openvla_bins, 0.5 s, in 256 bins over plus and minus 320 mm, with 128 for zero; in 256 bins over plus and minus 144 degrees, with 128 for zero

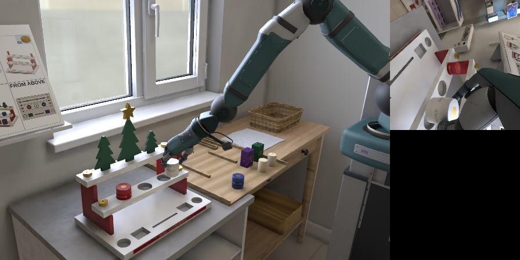R -70 101 1053, -30 62 72, -85 16 -50, 24, tips 15 19 124, 15 72 125, 6 44 63. Base. Camera 1439, 3 -94 -35

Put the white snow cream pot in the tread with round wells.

128 128 128 128 128 128 24 128 128 128 128 128 128 128 128 128 160 128 128
